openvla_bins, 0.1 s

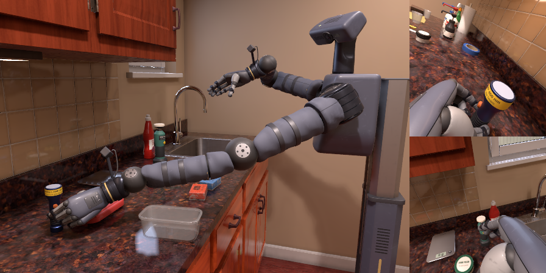R 62 -179 1274, -59 75 -29, -66 -24 71, 96, tips 15 -12 123, 21 106 124, 4 106 125, -13 107 122, -28 104 102. L -401 206 853, -84 41 36, 32 -18 93, 14, tips 15 -26 124, 16 -67 125, 7 -43 74, -10 -40 66, -21 -39 59. Camera 1329, 0 -98 -19

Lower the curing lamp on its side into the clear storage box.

128 128 128 128 128 128 255 128 128 128 128 128 128 128 128 128 128 128 128 128 128 128 128 128 128 128 128 128 0 128 124 126 128 132 126 128 128 128 128 128 128 129 128 127
